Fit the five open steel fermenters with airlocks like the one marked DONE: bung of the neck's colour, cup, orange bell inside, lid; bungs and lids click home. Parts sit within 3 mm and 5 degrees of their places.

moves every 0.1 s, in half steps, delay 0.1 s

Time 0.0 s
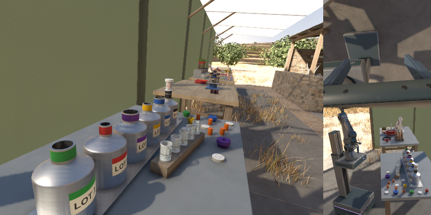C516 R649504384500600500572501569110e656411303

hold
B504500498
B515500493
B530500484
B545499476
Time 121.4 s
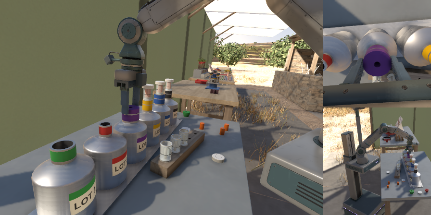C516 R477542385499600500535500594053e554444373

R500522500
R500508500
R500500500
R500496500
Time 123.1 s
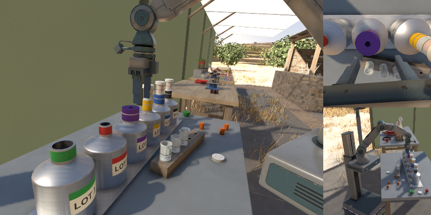C516 R489533388500600500526500597071e565434374

R609542527499472497500
R606552526501472498500
R598560523500472500500
R581564518500474500500
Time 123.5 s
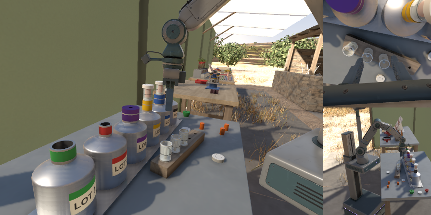C516 R511541393500600500507500600056e577427376

R558562516501480498500
R533548509501488498500
R514524503
hold
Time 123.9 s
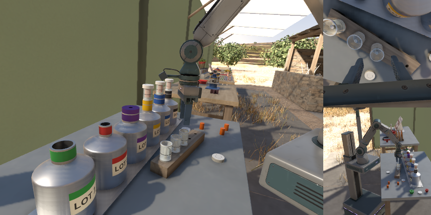C516 R523553396500600500492500600056e579427381

hold
hold
R498518499
R498538499
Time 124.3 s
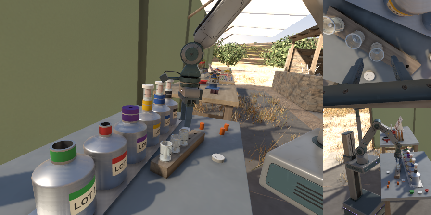C516 R524553396500600500492500600056e579428381

R498552499
R500552500
R503546499
R500536500
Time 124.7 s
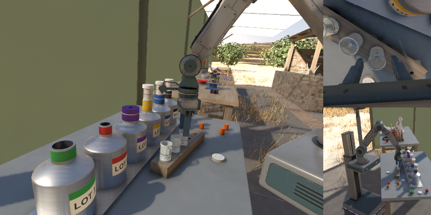C516 R524563396500600500492500600056e573432383

R498520499
hold
hold
R502498501500500500475
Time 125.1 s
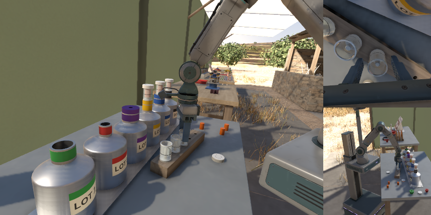C516 R524567396500600500492500600056e570435384

hold
hold
hold
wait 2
R500474500
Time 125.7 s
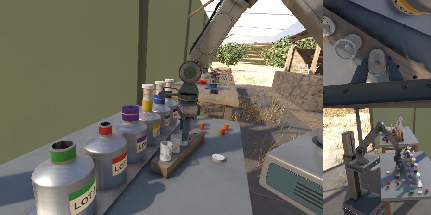C516 R524567396501600500492500600035e570435384

R498446499
R496418500500502500500
R488404498500504500500
R469402492500510500500
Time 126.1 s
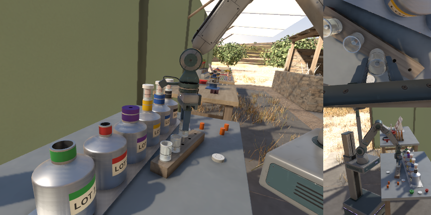C516 R523555396500600500492500600035e576430382

R449406487500518500500
R432416482500522500500
R426422482500524500500
R422428480500522500500
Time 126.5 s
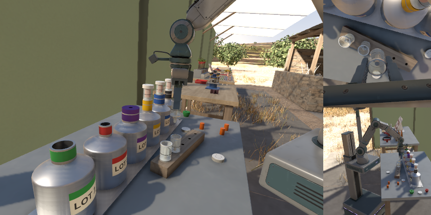C516 R512537393500600500505500600035e580425376

R417432481500522500500
R413436481499522502500
R409442480499524502500
R408452477500524500500
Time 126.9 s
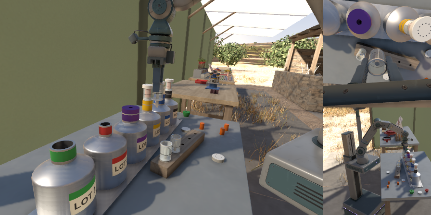C516 R495523389500600500521500598035e574427373

R410466478500522500500
R427494483500516500500
R450516489499510502500
R476520495
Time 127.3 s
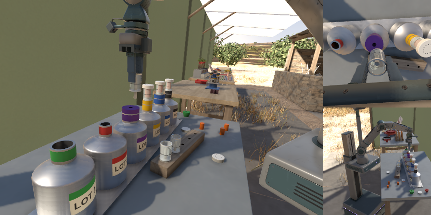C516 R479519385501600500534500594035e563435371

hold
hold
hold
hold
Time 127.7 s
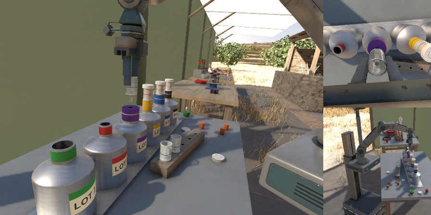C516 R477520385500600500535500594035e560437372

R497516501
R497530501
R497540501
R500540500
R500538500
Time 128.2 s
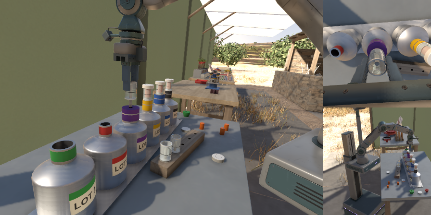C516 R476525385500600500535500594035e559439372

R499534502
R499520502
hold
hold
